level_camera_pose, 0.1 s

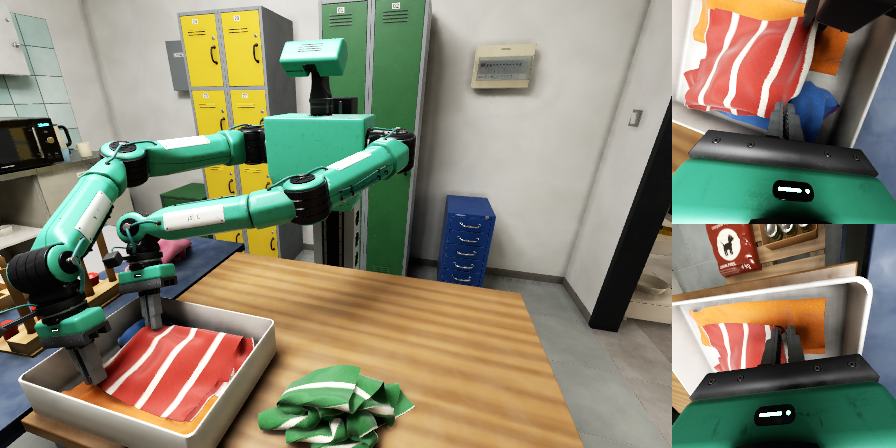R -437 467 427, 25 95 -19, -93 30 23, 10. L -395 455 553, 18 88 -45, -95 27 16, 4. Base. Camera 516, 0 38 93, 100 0 0
R391617357525595481407530523010 L401614388518588455405527516004 B500500500

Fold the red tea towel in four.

R393615356524595480407529523005 L403612388517588455405527516004
